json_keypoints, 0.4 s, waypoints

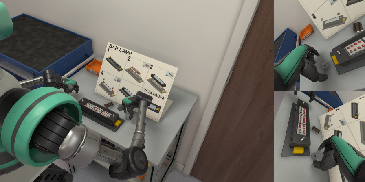R 492 -146 40, 0 0 -100, 48 88 0, 24, tips 15 20 124, 15 73 126, 7 43 74, -10 41 66, -21 39 59. L 425 172 48, 0 0 -100, -99 -10 0, 45, tips 15 -5 124, 15 -88 126, 6 -43 74, -10 -40 66, -22 -39 60. Base. Camera -199 -571 939, 65 36 -67, 52 -85 5
{"right": {"points": [491.6, -146.0, 160.0, 481.5, -164.9, 40.0, 502.4, -126.5, 40.1], "thumb": [15.0, 19.7, 124.5], "index": [15.3, 73.5, 125.6], "middle": [6.6, 43.3, 74.4], "ring": [-9.9, 40.5, 65.7], "little": [-21.0, 39.4, 59.4]}, "left": {"points": [425.0, 172.3, 168.0, 392.8, 168.6, 47.9, 457.9, 175.4, 48.1], "thumb": [15.2, -5.3, 124.5], "index": [15.1, -88.3, 125.5], "middle": [6.0, -43.3, 73.7], "ring": [-9.8, -40.0, 66.3], "little": [-21.7, -38.7, 59.8]}, "base": [0.0, 0.0, 0.000]}

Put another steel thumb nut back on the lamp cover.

{"right": {"points": [491.7, -145.7, 152.8, 481.9, -164.2, 32.8, 502.3, -126.6, 32.9], "thumb": [15.0, 20.5, 124.5], "index": [15.2, 74.1, 125.6], "middle": [6.6, 43.3, 74.5], "ring": [-10.0, 40.6, 65.4], "little": [-21.3, 39.5, 58.8]}, "left": {"points": [424.5, 172.4, 164.2, 398.2, 169.4, 44.1, 451.7, 174.9, 44.3], "thumb": [15.1, -14.3, 124.5], "index": [15.1, -78.6, 125.6], "middle": [6.3, -43.2, 73.1], "ring": [-9.9, -40.0, 66.5], "little": [-21.5, -38.6, 59.8]}, "base": [0.0, -0.1, 0.000]}
